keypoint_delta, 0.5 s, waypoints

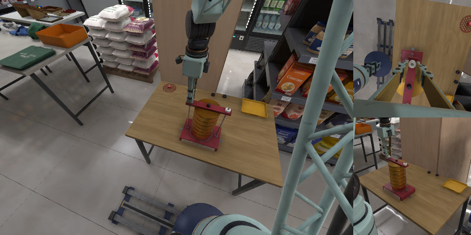R 80 499 533, 0 100 0, 34 0 94, 27. Base. Camera 854, 0 79 62, 100 0 0

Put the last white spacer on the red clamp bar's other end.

R500510500502499504499499495 B500500500
